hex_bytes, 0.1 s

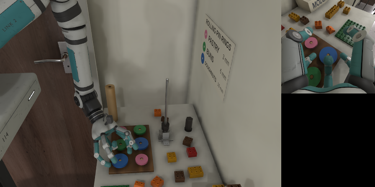R -92 657 562, 51 59 -63, -76 65 0, 78, tips 0 -74 147, 70 -23 147, 28 38 147, 13 -17 93, -45 -14 147. Base. Camera 1444, -2 57 82, 100 3 0

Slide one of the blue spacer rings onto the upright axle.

7F281A817800800800809800800800800800800800800800800800800800800800800800800
